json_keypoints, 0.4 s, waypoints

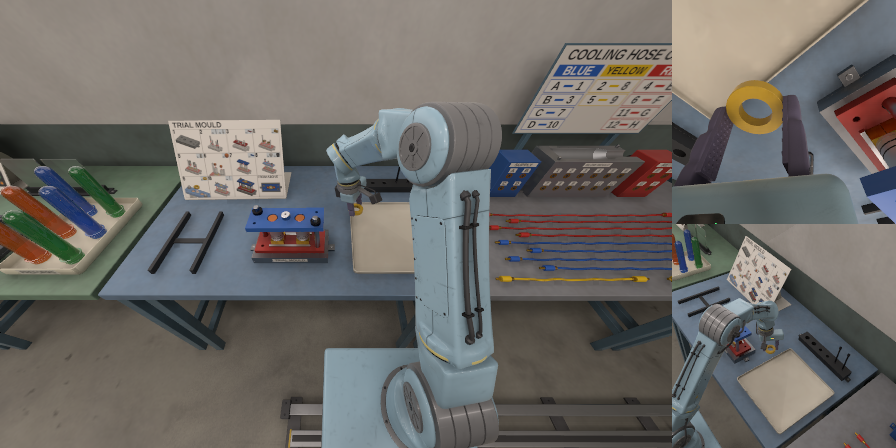R 538 131 120, -7 -15 -99, -89 47 0, 46. Base. Head 0 47. Camera 20 184 618, 68 0 -73, 0 -100 0
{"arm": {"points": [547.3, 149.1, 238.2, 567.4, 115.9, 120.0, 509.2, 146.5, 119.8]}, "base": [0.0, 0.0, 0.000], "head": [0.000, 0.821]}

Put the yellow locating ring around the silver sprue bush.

{"arm": {"points": [505.5, 254.8, 311.5, 524.3, 225.8, 193.2, 472.1, 246.0, 193.2]}, "base": [-0.1, 0.1, 0.001], "head": [-0.002, 0.821]}
